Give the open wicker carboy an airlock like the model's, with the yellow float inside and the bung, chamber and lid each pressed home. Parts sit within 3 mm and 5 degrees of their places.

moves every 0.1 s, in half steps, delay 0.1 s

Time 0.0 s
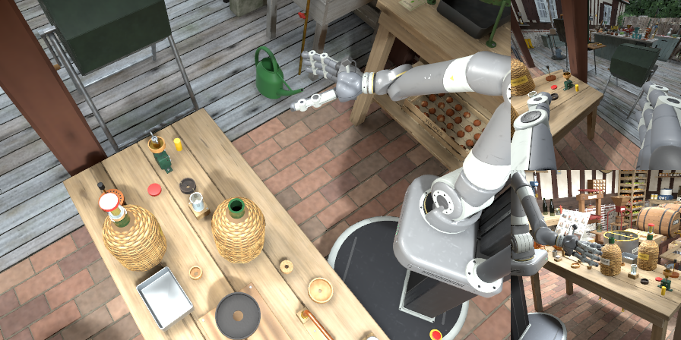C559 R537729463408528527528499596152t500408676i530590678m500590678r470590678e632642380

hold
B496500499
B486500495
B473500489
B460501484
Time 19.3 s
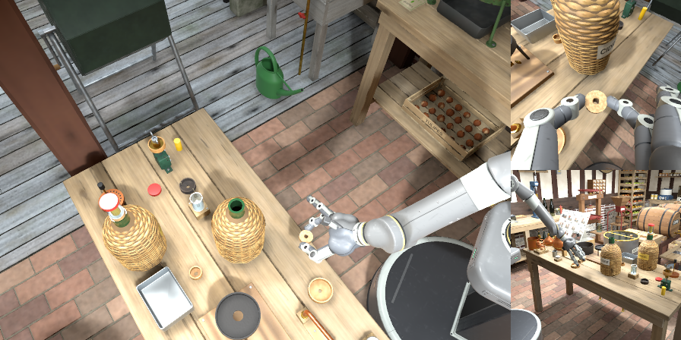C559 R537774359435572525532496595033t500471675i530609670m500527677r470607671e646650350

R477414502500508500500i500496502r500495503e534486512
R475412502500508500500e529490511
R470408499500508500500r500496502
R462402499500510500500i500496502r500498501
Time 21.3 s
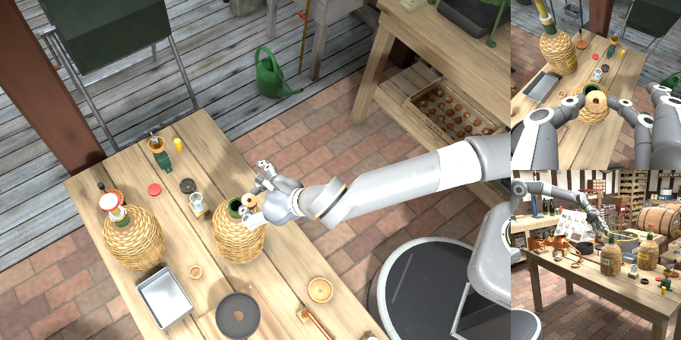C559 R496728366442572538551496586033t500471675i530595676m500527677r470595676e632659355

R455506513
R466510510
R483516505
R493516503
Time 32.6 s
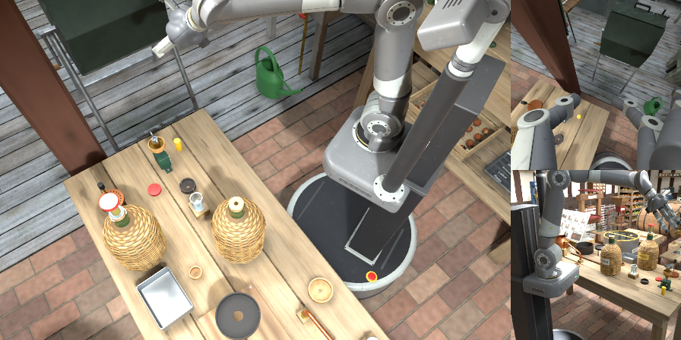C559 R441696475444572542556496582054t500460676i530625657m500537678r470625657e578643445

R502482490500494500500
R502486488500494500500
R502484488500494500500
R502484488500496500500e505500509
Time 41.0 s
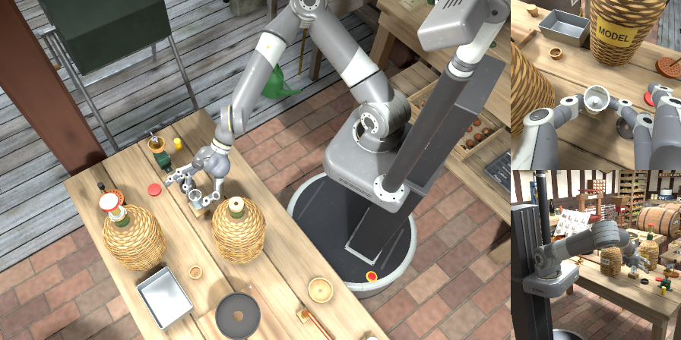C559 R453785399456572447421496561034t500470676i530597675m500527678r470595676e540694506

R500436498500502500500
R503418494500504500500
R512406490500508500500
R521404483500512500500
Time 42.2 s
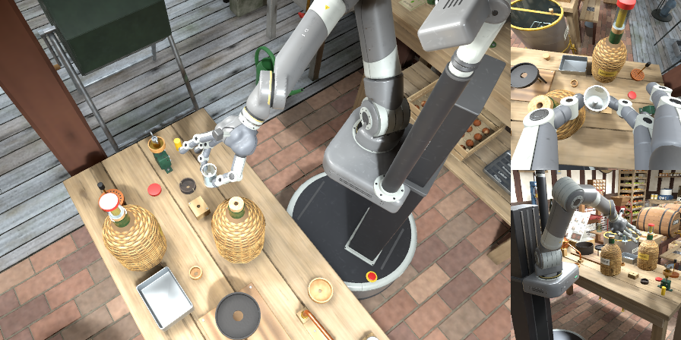C559 R472731389442572462442496581034t500470676i530595676m500527678r470595676e575656488

R577436487500518500500
R585440490500518500500e533506522
R578458485500516500500e500514524
R557482473500514500500e481506505
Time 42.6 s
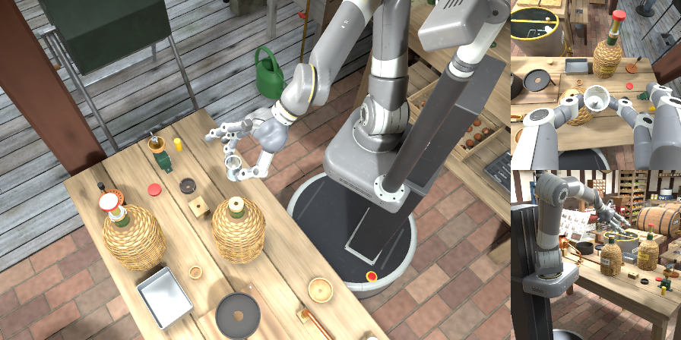C559 R490717386437572471454496589034t500470676i530595676m500527678r470595676e587654488

R530502467500510498500e470498487
R503510472500506498500e465494482
R491510484e472496487
Re486500498
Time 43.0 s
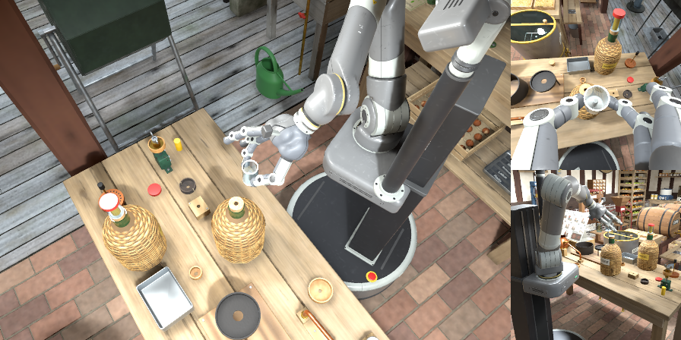C559 R497716380435572476462496592034t500470676i530595676m500527678r470595676e582654486

hold
hold
R498500500
hold
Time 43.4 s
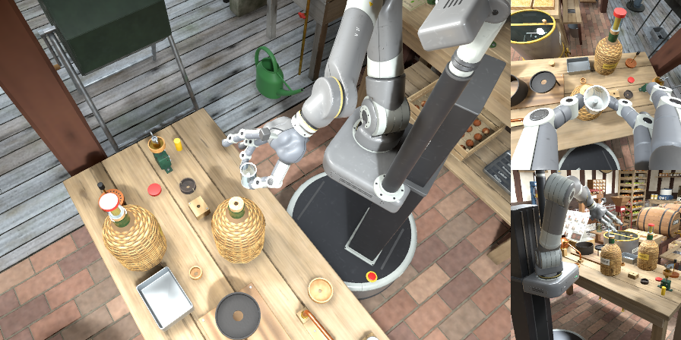C559 R497716379435572476462496592034t500470676i530595676m500527678r470595676e580654486

hold
hold
R492500490
R479500478
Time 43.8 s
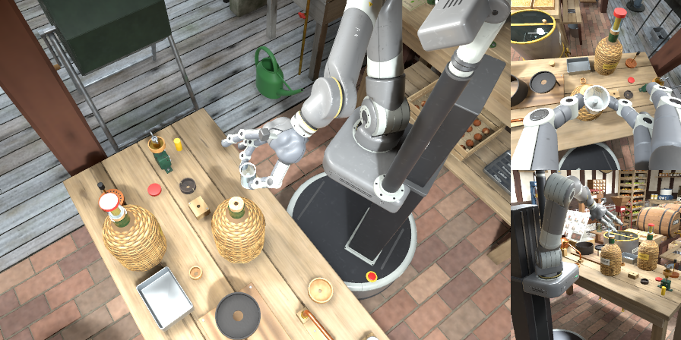C559 R496716379435572476462496592034t500470676i530595676m500527678r470595676e580654485

R468502464
R460504459
R471510467
R485518483
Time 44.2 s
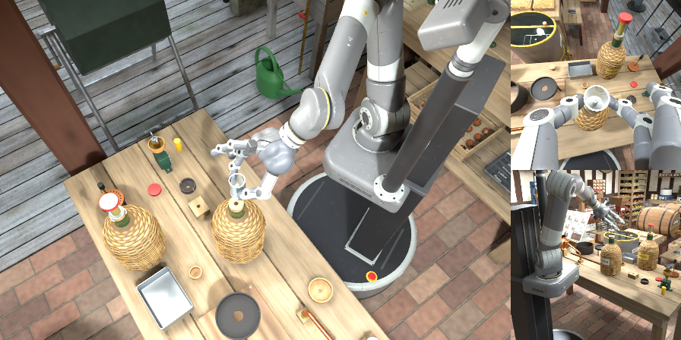C559 R489717371435573477462496592034t500470676i530595676m500527678r470595676e578650476

R495520495
R500522500
R502526500
R500530500
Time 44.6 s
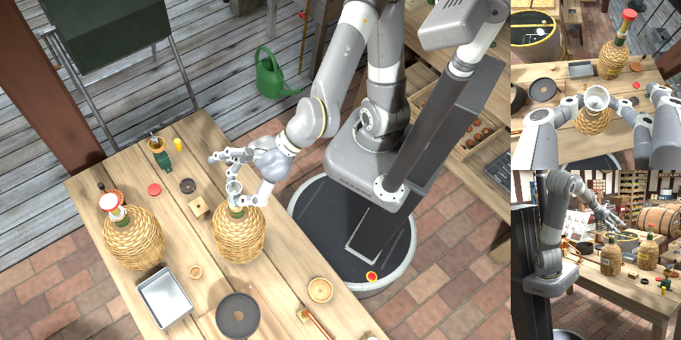C559 R488722370435572476462496592034t500470676i530595676m500527678r470595676e577648471

R500530500
R502528500
R502516500
R500504500
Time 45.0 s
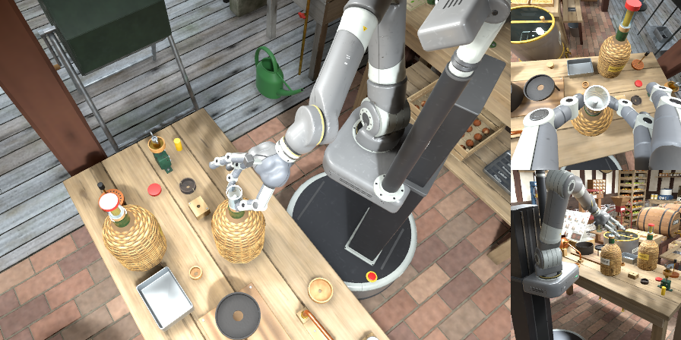C559 R488728370435572476462496592034t500470676i530595676m500527678r470595676e578647469

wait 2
R500504500t500519494i500503499m500470488r500503498
Rt500530488m500455477
R500508500500500500500t500532486i500501499m500453474r500502499
R500510500t500532486i500498500m500452474r500499500e508496491
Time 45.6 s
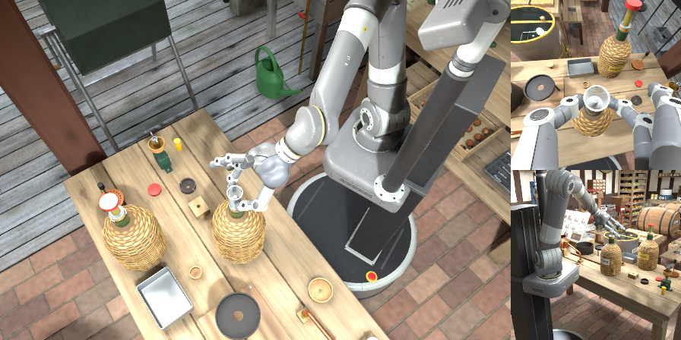C559 R488728369435572476462496592032t500471675i530598675m500526677r470597675e578647468

R500516502i500498501r500498501
R500524502t500531487i500499501
R500530502t500532486i500499501m500453475r500499501
R500536502
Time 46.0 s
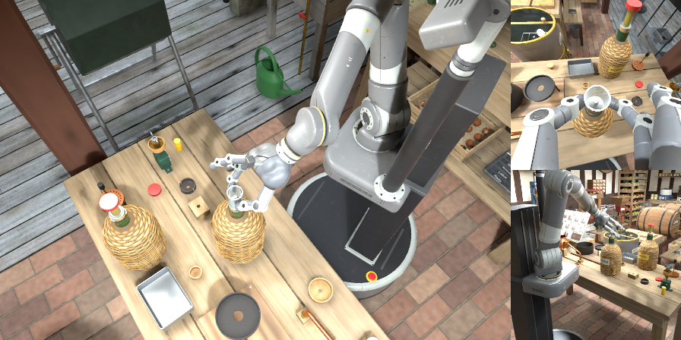C559 R488729369434571475461496592032t500472675i530596676m500527677r470596676e579646467

R498536502
R497536504
hold
hold
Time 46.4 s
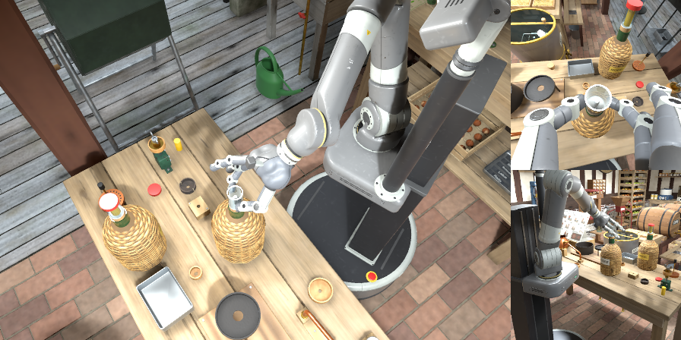C559 R488730369434571475462496592032t500473674i530595676m500528677r470595676e579646466

hold
hold
R497524504
R499516504
R497510504
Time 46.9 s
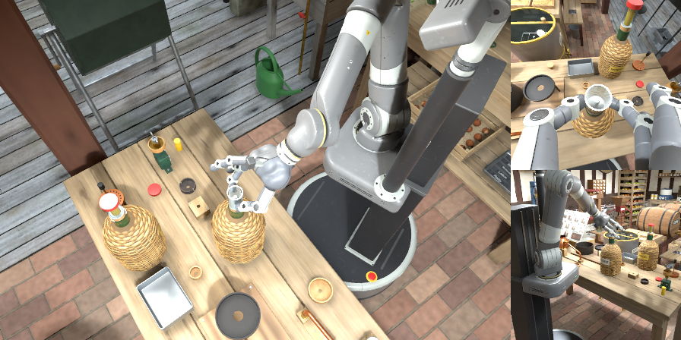C559 R488730369434571475462496592032t500473674i530595676m500528677r470595676e579646467

R497504504
R499500504
R499498504
R499496504
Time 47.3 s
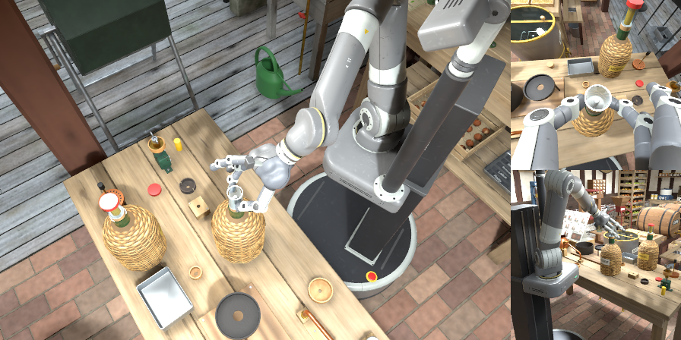C559 R488729369435572476462496592032t500472674i530595676m500528677r470595676e578647468

hold
hold
R500496502
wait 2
Rt500516495m500474491
Rt500501500m500499500
Rt500499500m500501500
R498498502t500498500m500502500
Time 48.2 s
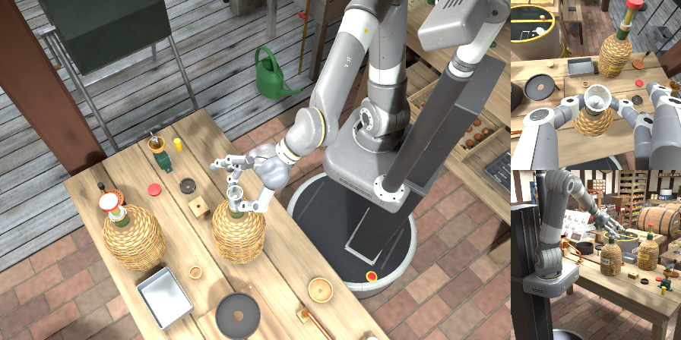C559 R488729369435572476462496592034t500471675i530595676m500528678r470595676e578647468

Rt500497499m500503499
Rt500493500i500508496m500507500r500508496
Rt500491500i500517491m500507500r500517491
Rt500493501i500523486r500519489
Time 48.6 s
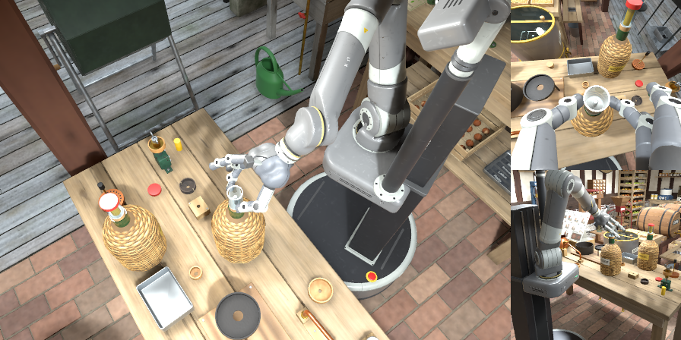C559 R488729370435572476462496592042t500467675i530596676m500532677r470596676e578647468

Rt500496501i500519487r500516489
Ri500510492r500512491
Ri500507494r500510492
Ri500505496r500507494
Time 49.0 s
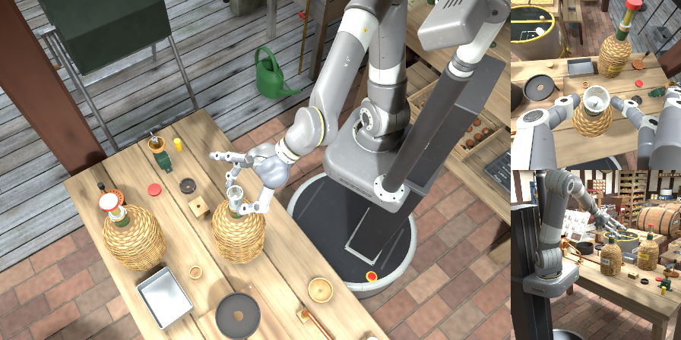C559 R488729370435572476462496592053t500460676i530619662m500537677r470617663e578647468

Rm500501501
R500502500r500502498
Ri500501499
hold
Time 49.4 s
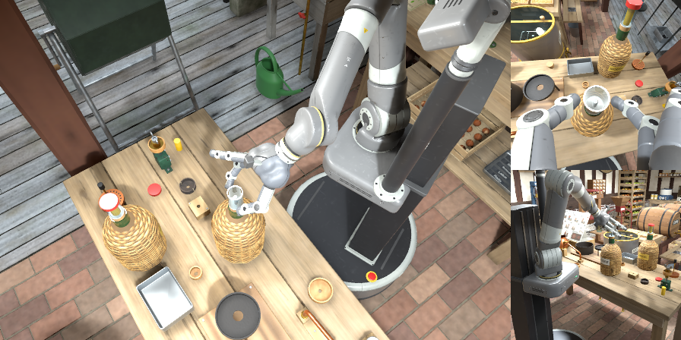C559 R488729369435572476462496592054t500460676i530623658m500538678r470624657e578647468

hold
R508490503t500505500m500494500
R517478507
R524468512t500505500m500494500
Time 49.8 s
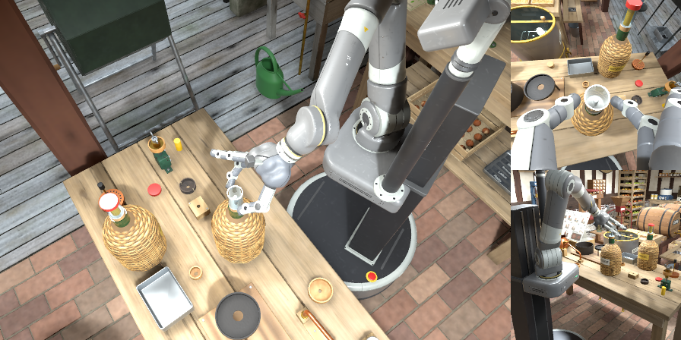C559 R489728370435572476461496592050t500462676i530623658m500535678r470624657e578647469

R528460515t500501500m500498500
R531446520t500509498i500499500m500487496r500497502
R529434529500502500500t500503500i500501498m500499500r500501500e496526558
R507440554t500508498i500500499m500489497r500498502e486538571
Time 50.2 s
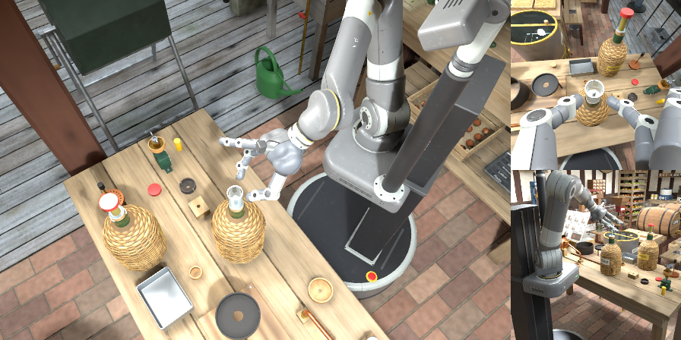C559 R495717374435572476462496592036t500467675i530621660m500526677r470623658e578651479

R477458577t500499501i500505496m500505502r500502498e487546575
R452484587500504498500i500505496r500501499e492544568
R442504587e494542558
R439520583500504500500i500504496
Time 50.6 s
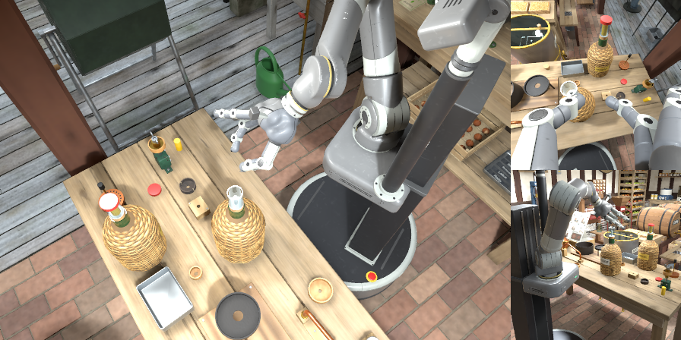C559 R490710390435572477463497593037t500469676i530622659m500529678r470624657e576660495

R439530583i500502498
R440536579500504500500
R440542577e504528533
R440546575500504502500e503528529
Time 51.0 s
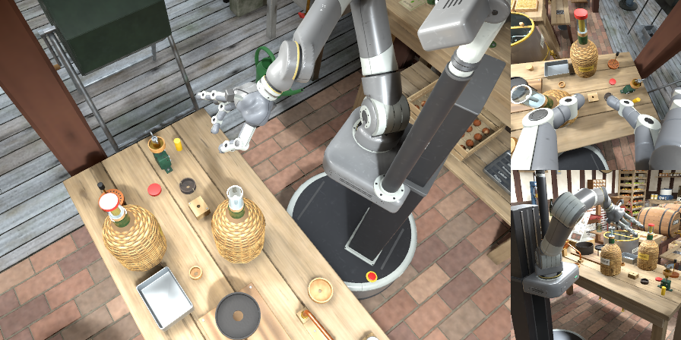C559 R476717408435572478465497594039t500468676i530625657m500530678r470625657e574670506

R443548573500504502500
R441554571500504500500
R441556569500504500500
R444560565500504500500
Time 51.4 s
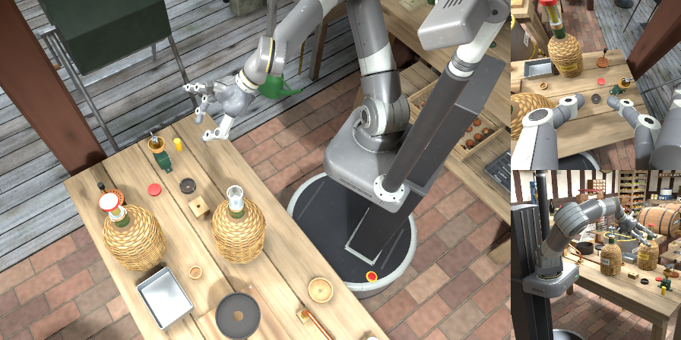C559 R463729425434572479467497594039t500468676i530625657m500530678r470625657e573678513

R446562566500504502500e481546527
R446564564500506502500e479550527
R447566562e478552525
R449570558500504500500e478552523
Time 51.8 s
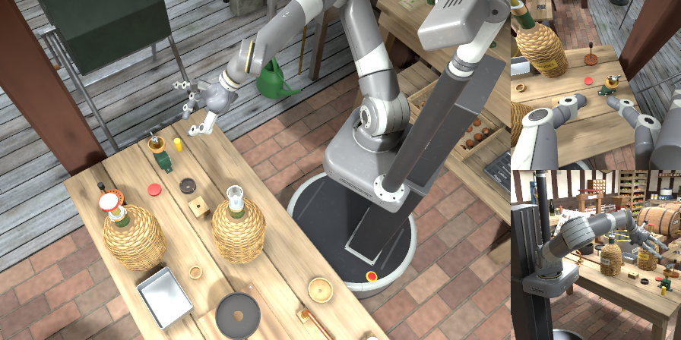C559 R451743439434572481470498595039t500468676i530625657m500530678r470625657e569688519

R452574557500504500500e478554521
R452576555502504502500e479556519
R455580551500504502500e479560519
R459584548e479564517
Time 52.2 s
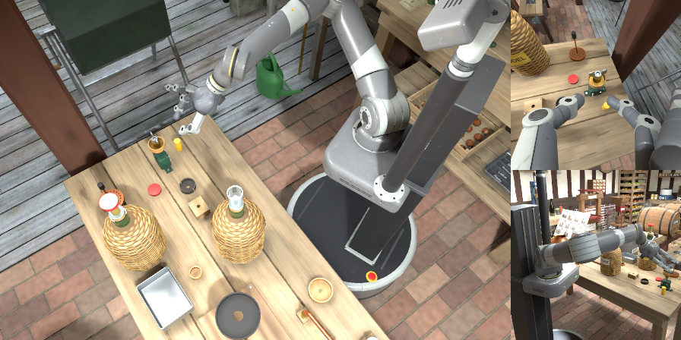C559 R440760451433572482472497596039t500468676i530625657m500530678r470625657e564701524

R464586543500504500500e480562513
R473588530e482560511
R482582519e486556510
R492562511500502502500
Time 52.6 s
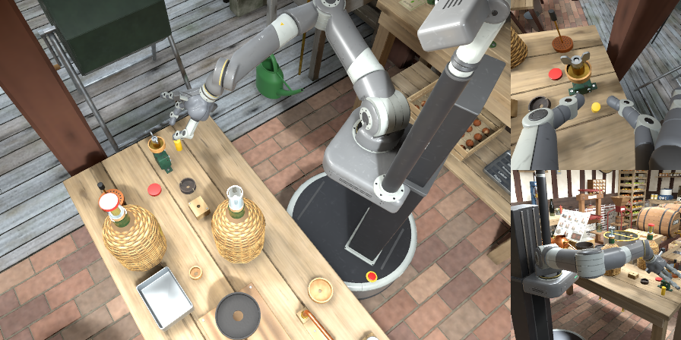C559 R433779459433573483473498596039t500468676i530625657m500530678r470625657e559715527

R497538504
R500516498
R500506500
hold
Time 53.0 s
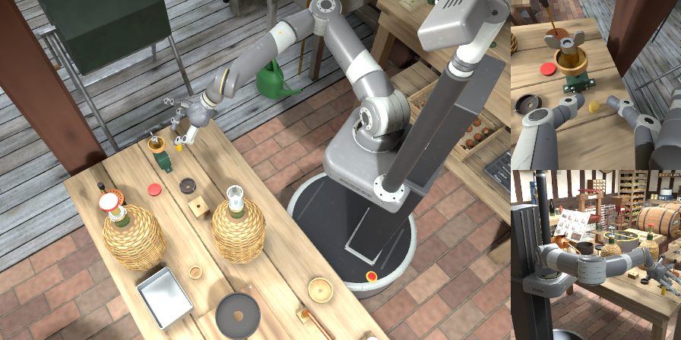C559 R432787460433572483474498596039t500468676i530625657m500530678r470625657e558721528

R500498500
hold
hold
Re499484496
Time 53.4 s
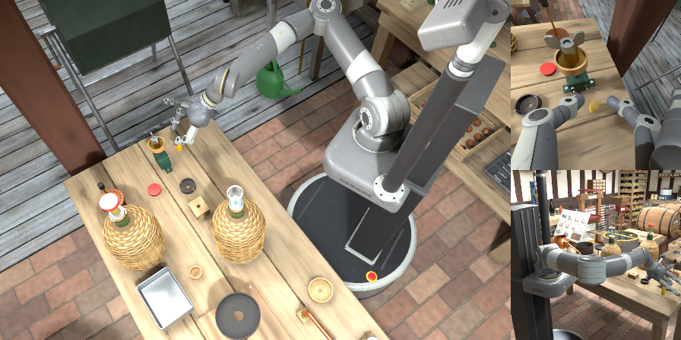C559 R432787460432572483474498597039t500468676i530625657m500530678r470625657e558721528

R500500500e496452487
Re494432479
Re493426472
Re493426468
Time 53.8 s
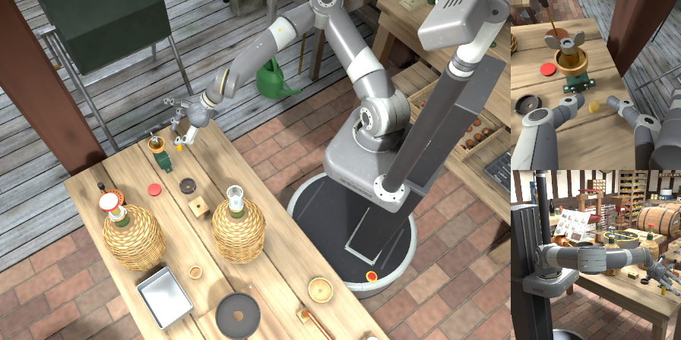C559 R432787460432572484474498597039t500468676i530625657m500530678r470625657e557712526

Re494428466
Re490432462
Re491436460
Re489440458
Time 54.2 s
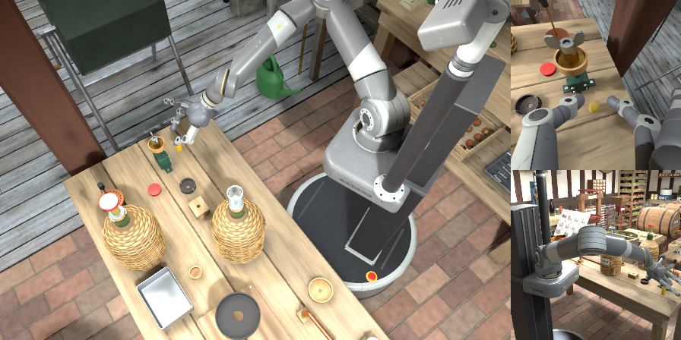C559 R432787460432572483474498597039t500468676i530625657m500530678r470625657e556697518

Re489444456
Re489448456
Re489454456
Re489458456
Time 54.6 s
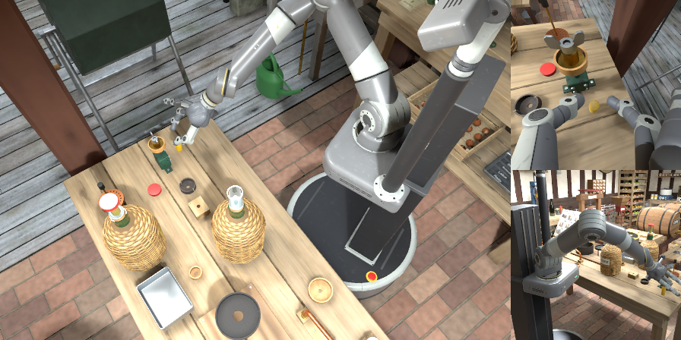C559 R432787460432572483474498597039t500468676i530625657m500530678r470625657e554684509

Re489462458
Re490468462
Re492474466
Re493478470
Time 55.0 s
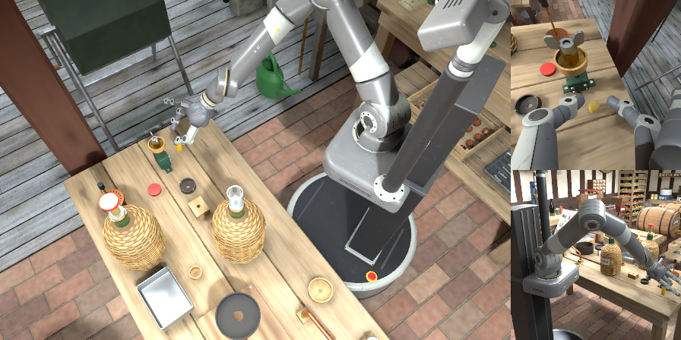C559 R432787460432572483474498597039t500468676i530625657m500530678r470625657e551676500

hold
hold
hold
hold
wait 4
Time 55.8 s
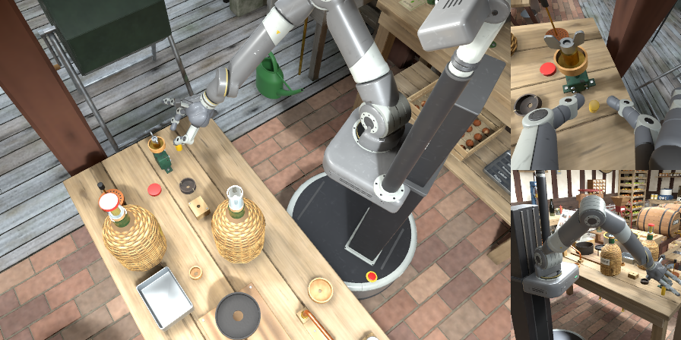C559 R432787460433572483474498597039t500468676i530625657m500530678r470625657e550674497

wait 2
R500512500t500501500m500499500
R500524498
R500532500
R500536500
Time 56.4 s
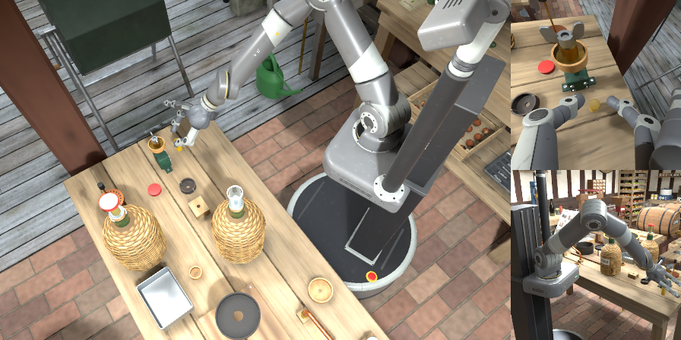C559 R432790460433572483474498597038t500468676i530625657m500529678r470625657e550677499

R500532500
R500524500
hold
hold
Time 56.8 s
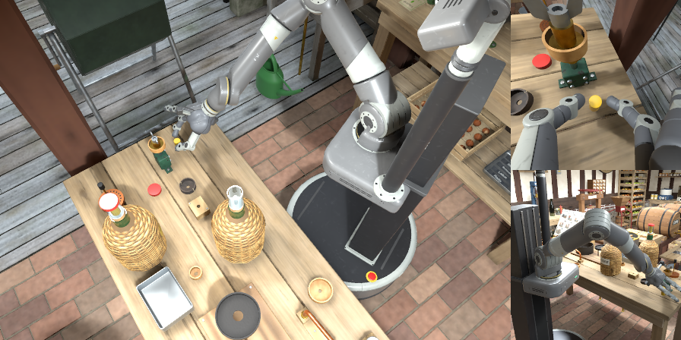C559 R432797460433572483474498597037t500469676i530625657m500529678r470625657e548685505

hold
R500502500
Rt500505500m500495500
Rm500494500
Rt500505500
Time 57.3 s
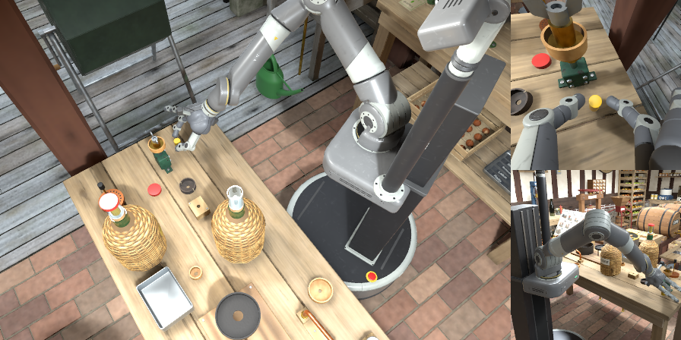C559 R432797460433572483474498597036t500469676i530625657m500528678r470625657e548685506

R502500500t500505500m500494500
Rt500505500m500494500
Rt500505500m500494500
Rt500505500m500494500
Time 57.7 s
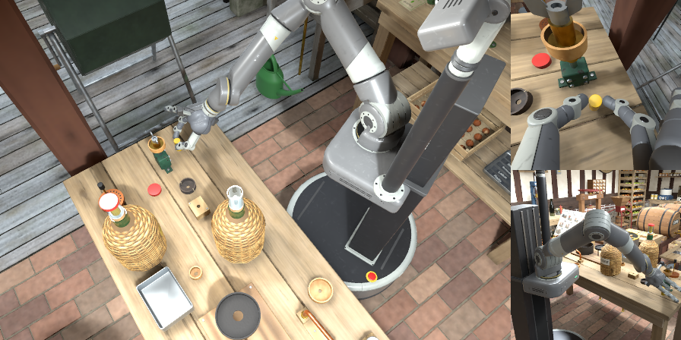C559 R432797460433572483474498597022t500475676i530625657m500521678r470625657e548685506

Rt500502499i500499501m500496498r500499501
Rt500504498i500494505m500492496r500495505
Ri500493506r500493506
Rt500506498i500493506m500491497r500493506
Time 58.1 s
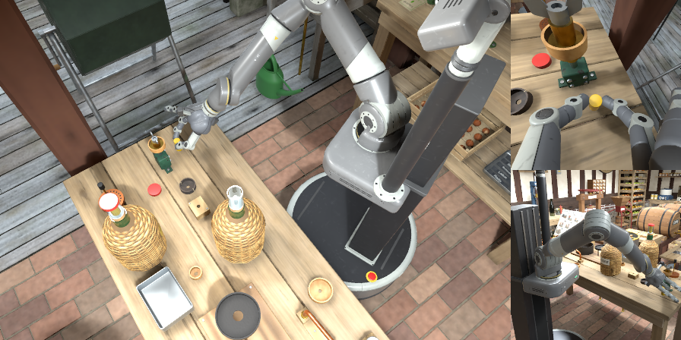C559 R432797460433572483474498597019t500477676i530623658m500519678r470624658e548685506

Ri500492506r500492506
Ri500492506r500492506
Ri500492506r500492506
Ri500492505r500492505
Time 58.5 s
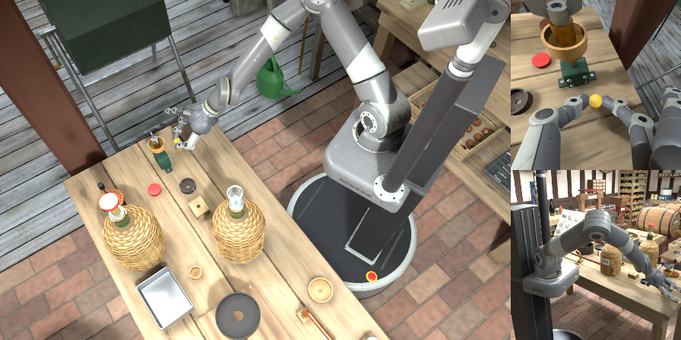C559 R432797460433572483474498597018t500477676i530614666m500519678r470614665e548685506

hold
hold
R500486500i500496502r500495503
R500470498
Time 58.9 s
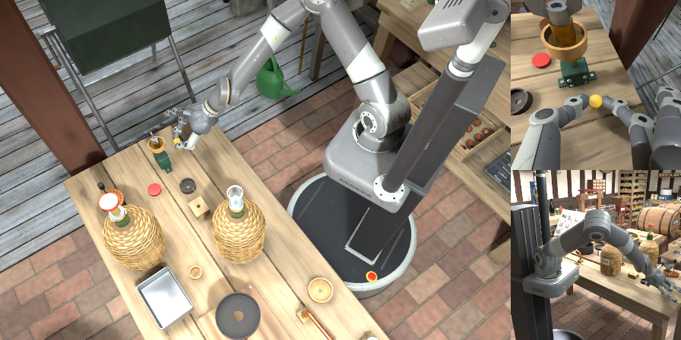C559 R432797460433572483474498597018t500477676i530606671m500519678r470606671e548685506

R505452495500496500500i500496502r500495503
R508438491500490498500
R511428486500488500500
R511422482500486500500
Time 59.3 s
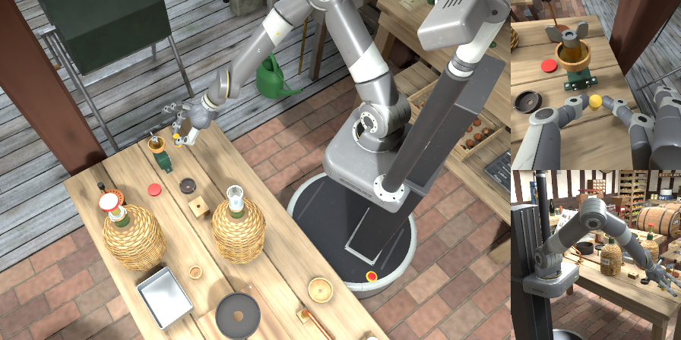C559 R433787459434572481471498596018t500477676i530602673m500519678r470601673e550673495

R520422481500484500500e527422391
R522408469500482500500e540434408
R530406467500478498500e545444414
R531406463500476498500e549456427
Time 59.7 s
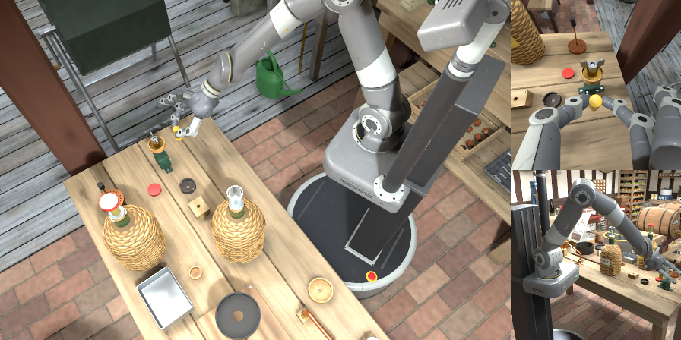C559 R437769454435572473460498591018t500477676i530601673m500519678r470601674e557656474

R532408457500474500500e550466444
R534410457500474500500
R536412455500474498500
R537414450500472498500
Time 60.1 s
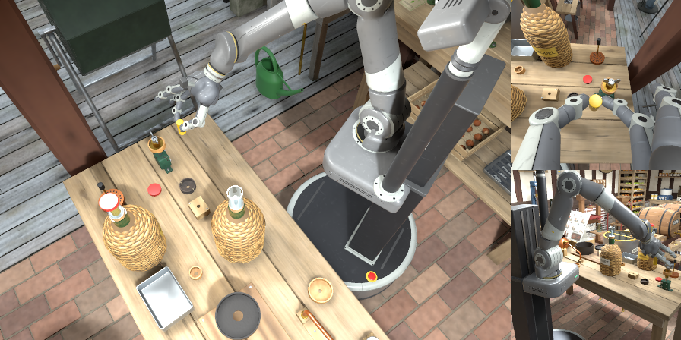C559 R444748445441572462444497583018t500477676i530601673m500519678r470601674e569647460

R538418446500472500500
R540420446500472500500
R542422442498472498500
R543426438498472498500
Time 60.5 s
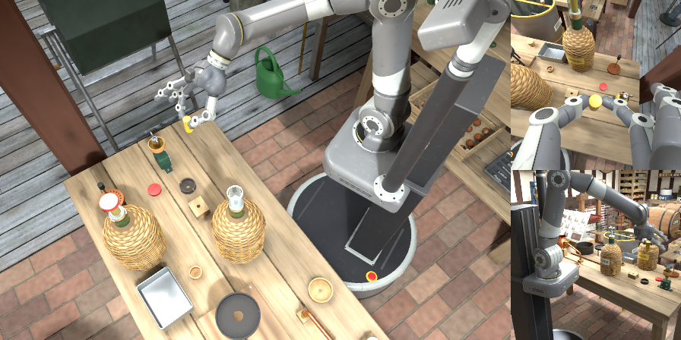C559 R453729433450572452428497570018t500477676i530601673m500519678r470601674e578643451

R544430434498472500500
R546434431498472500500
R547440427500472500500
R548448423500474500500
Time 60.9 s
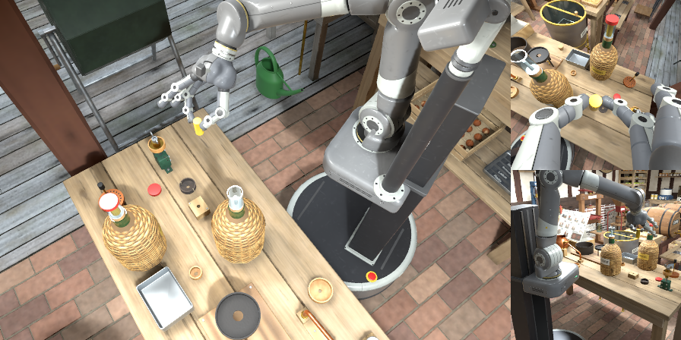C559 R463714419461572443416497554018t500477676i530601673m500519678r470601674e586642443

R550458419498476498500
R551470413498476498500
R548482411500478500500
R541498414500482500500
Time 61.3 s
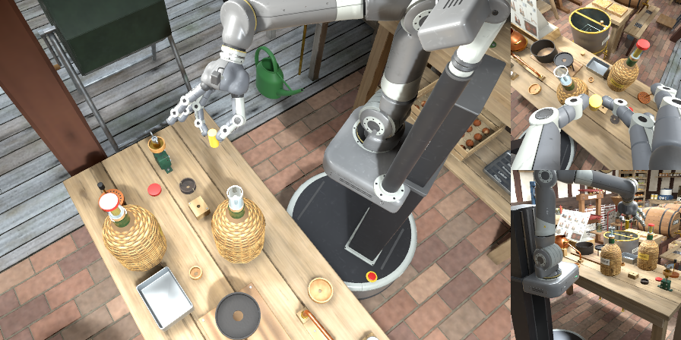C559 R475704401472572437407497538018t500477676i530601673m500519678r470601674e592641437

R533510425498486500500
R521512449498490500500
R511510471500494500500
R504506489
